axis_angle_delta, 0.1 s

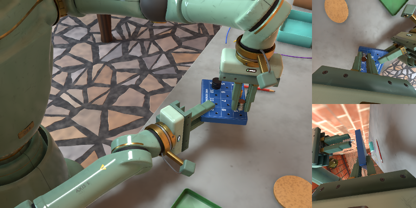R 636 139 100, 38 92 -1, 0 -1 -100, 15. L 703 150 139, -1 -2 -100, -94 -33 2, 15. Camera 807 -403 646, -35 63 -69, 88 48 -1

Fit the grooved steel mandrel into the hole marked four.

right position: -0.1 0.0 0.2; rotation: 0.86 -0.51 -0.05 0.7; gripper: 0.0
left position: 0.3 0.1 -0.3; rotation: 0.15 -0.25 0.96 1.6; gripper: 0.0
